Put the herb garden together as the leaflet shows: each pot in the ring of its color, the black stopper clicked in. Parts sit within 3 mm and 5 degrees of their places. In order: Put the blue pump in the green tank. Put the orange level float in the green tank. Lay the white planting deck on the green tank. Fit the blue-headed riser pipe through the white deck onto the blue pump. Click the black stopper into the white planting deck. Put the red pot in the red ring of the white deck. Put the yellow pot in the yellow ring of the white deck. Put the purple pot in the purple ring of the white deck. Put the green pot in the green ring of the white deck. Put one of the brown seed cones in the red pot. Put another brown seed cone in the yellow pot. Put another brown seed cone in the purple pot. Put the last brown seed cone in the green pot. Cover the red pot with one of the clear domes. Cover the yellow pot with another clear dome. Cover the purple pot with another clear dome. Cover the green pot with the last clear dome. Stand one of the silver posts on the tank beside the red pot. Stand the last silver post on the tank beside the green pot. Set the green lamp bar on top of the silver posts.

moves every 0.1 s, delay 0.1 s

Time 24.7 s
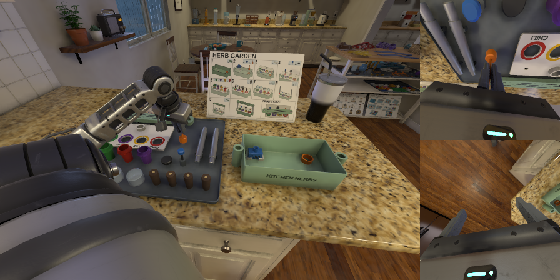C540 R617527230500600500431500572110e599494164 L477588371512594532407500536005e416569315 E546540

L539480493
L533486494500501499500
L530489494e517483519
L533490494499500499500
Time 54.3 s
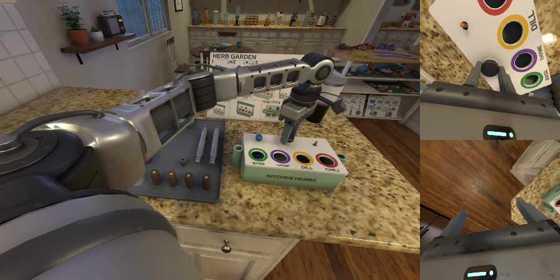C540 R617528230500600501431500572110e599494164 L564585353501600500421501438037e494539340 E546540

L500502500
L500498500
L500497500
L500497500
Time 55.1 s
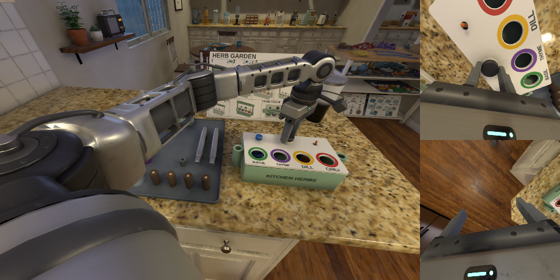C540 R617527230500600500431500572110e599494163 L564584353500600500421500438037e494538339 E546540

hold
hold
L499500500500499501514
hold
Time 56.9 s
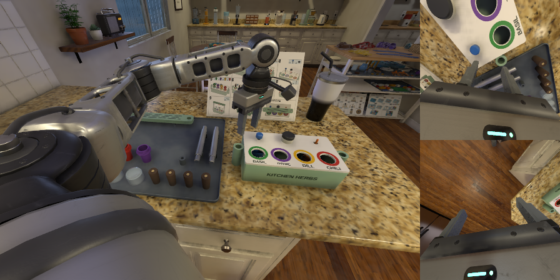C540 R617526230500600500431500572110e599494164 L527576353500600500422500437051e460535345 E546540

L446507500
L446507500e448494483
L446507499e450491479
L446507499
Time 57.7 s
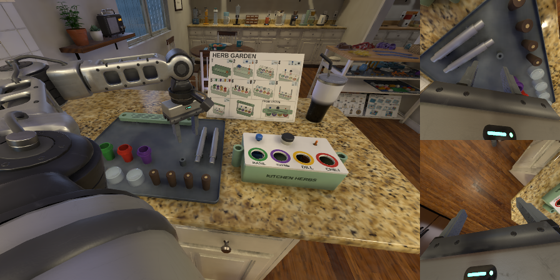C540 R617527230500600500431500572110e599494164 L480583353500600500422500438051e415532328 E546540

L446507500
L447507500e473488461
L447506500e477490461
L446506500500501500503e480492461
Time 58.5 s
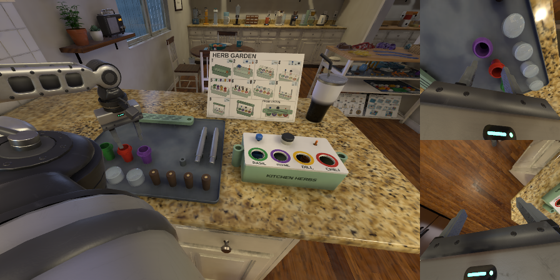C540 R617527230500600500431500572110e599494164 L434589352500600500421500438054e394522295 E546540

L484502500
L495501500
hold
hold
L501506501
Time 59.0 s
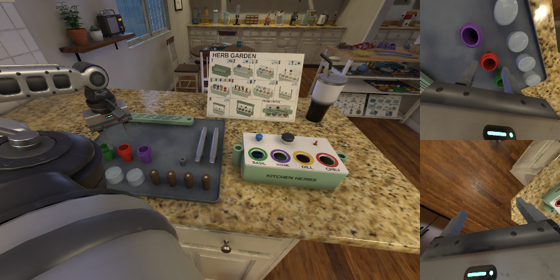C540 R617527230500600500431500572110e599494164 L428590352500600500421500438054e393521291 E546540

L501512501
L500515501
L500513501
L500508500
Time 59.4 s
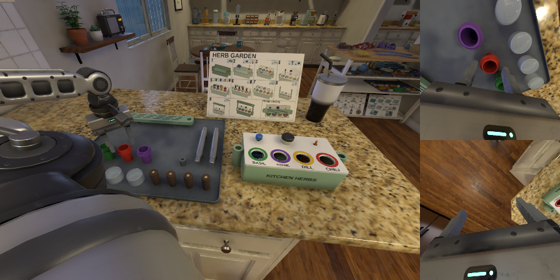C540 R617527230500600500431500572110e599494164 L428594353500600499421499438054e393521292 E546540

hold
hold
L500499500500500500472
hold
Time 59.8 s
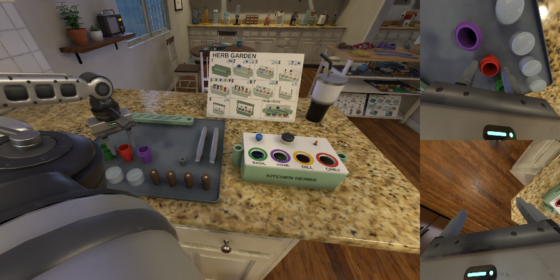C540 R617527230500600500431500572110e599494164 L428596353500600500421500438054e393521293 E546540

hold
hold
hold
hold
L501488500
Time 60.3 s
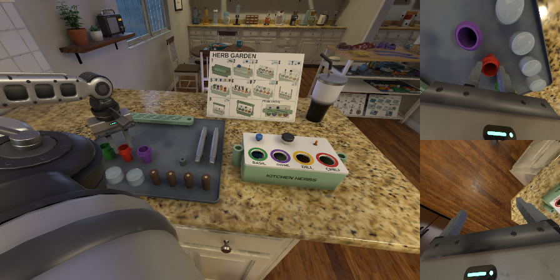C540 R617527230500600500431500572110e599494164 L428596353500600500421499438034e393521293 E546540

L503474500e499502497
L510462499
L518457498
L530461496
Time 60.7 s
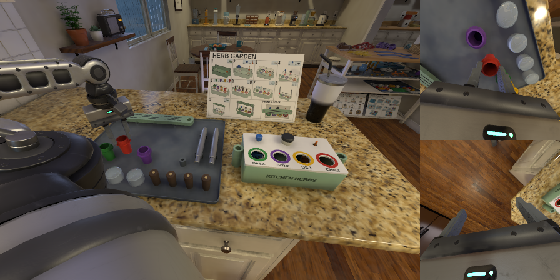C540 R617527230500600500431500572110e599494164 L431583353500600500422500438034e393522291 E546540

L541470495
L549482494
L552491494
L553496494
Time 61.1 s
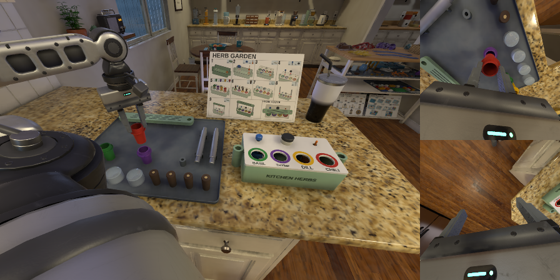C540 R617528230500600500431500572110e599494164 L449572350499600500421499438034e396521299 E546540

L553498493
L553499493
L553499494
L553499494
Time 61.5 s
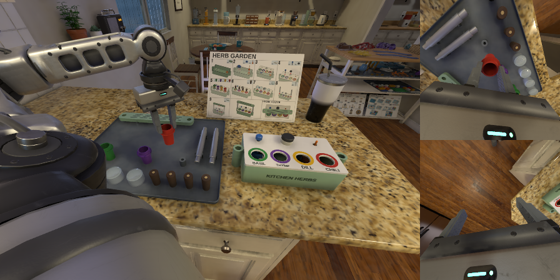C540 R617527230500600500431500572110e599494164 L472571347499600500421499438034e405525317 E546540

L553499494
L554499494
L554499493e552515532
L553499493
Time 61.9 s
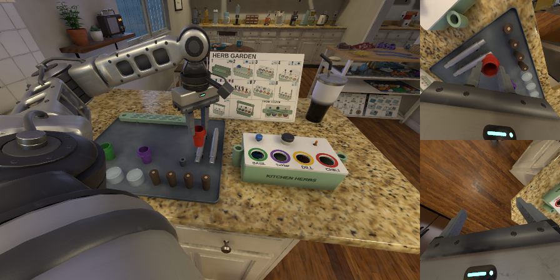C540 R617527230500600500431500572110e599494163 L496571344499600499422499438034e424534334 E546540

L553498493
L553499493e552501516
L553499494e550488512
L553499494e548484508
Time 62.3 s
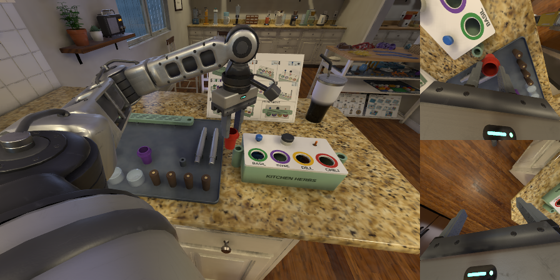C540 R617528230500600500431500572110e599494163 L519571341499600499422499438034e448538343 E546540

L553498493e549487504
L553498494e550492501
L553500494e551496496
L553500494e551497491
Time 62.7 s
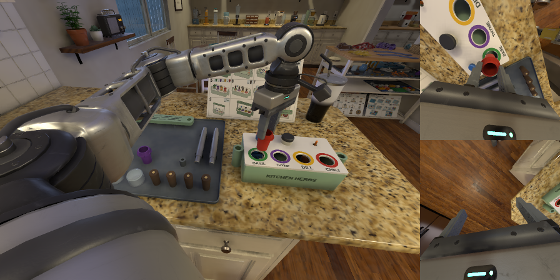C540 R617527230500600500431500572110e599494164 L542569338499600499422499438034e470532345 E546540

L553499494e549496488
L553499493e551495483
L553500494e549493479
L553502494
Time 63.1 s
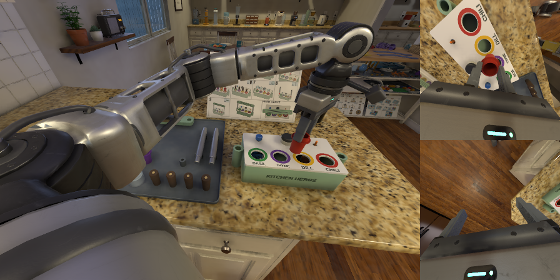C540 R617527230500600500431500572110e599494164 L565569335499600499422499438034e493530340 E546540

L551503494
L540507496
L527510498
L513507500
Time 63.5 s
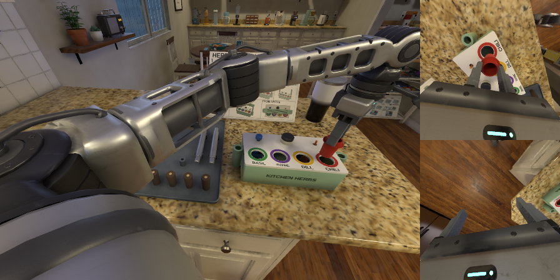C540 R617527230500600500431500572110e599494164 L584571333499600499422499438034e513528327 E546540

hold
L500501501500500500500
hold
hold
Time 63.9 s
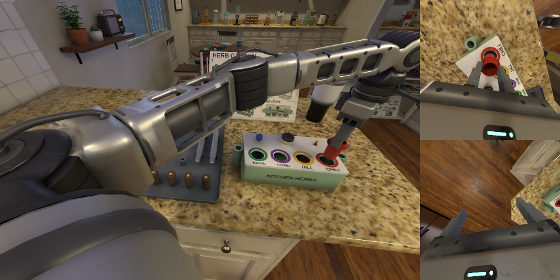C540 R617527230500600500431500572110e599494164 L587572333499600500422499438034e516528324 E546540

L499504499
L499508498
L499515499
L500520500
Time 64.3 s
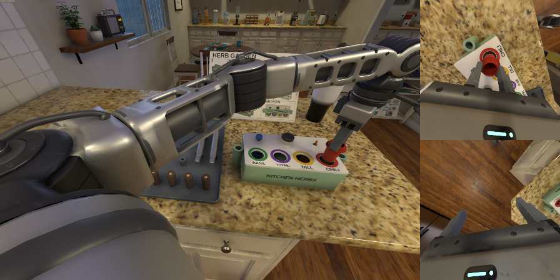C540 R617527230500600500431500572110e599494164 L586575332499600500421499438034e516529325 E546540

L500522500
L500522500
L500518500
L500513500
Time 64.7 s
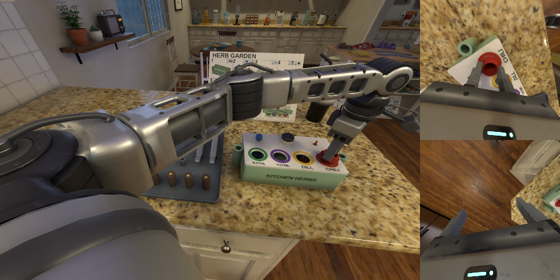C540 R617527230500600500431500572110e599494164 L586584332499600500422499438034e515534325 E546540

L500507500
L500503500500500500515
hold
L500500500
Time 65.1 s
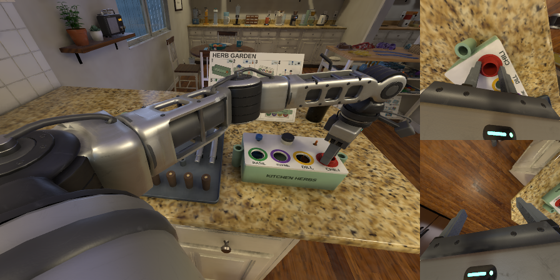C540 R617527230500600500431500572110e599494164 L586587332499600500422499438049e515536325 E546540

hold
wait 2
L497488500
L491477501
L474478504e474489522
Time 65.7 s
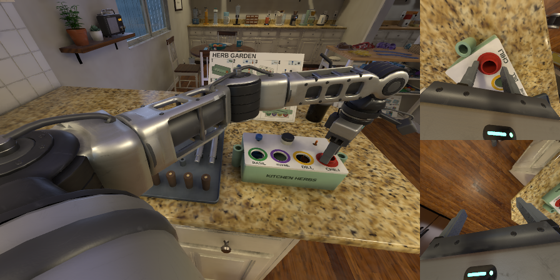C540 R617527230500600500431500572110e599494164 L585583332499600500421499438049e514536326 E546540

L457486506
L448493507
L446498506
L446502506
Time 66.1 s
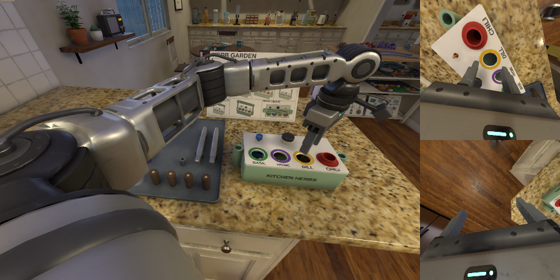C540 R617527230500600500431500572110e599494164 L567577335500600500421500438049e499533337 E546540

L446504507
L446505507
L446505506
L446504506e445499504
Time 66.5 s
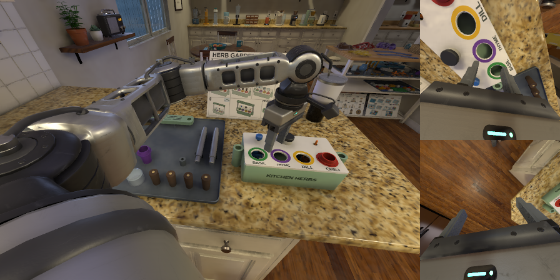C540 R617527230500600500431500572110e599494164 L544579338500600500421500438049e476536344 E546540

L446504507
L446504507
L446504506
L446505506
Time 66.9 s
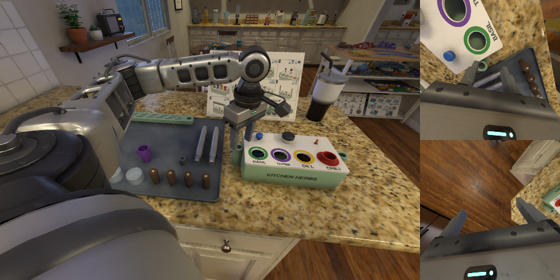C540 R617526230500600500431500572110e599494164 L520580341500600500422500438049e452535345 E546540

L446504507500500500503
L446504507
L447504506e451490472
L447504506
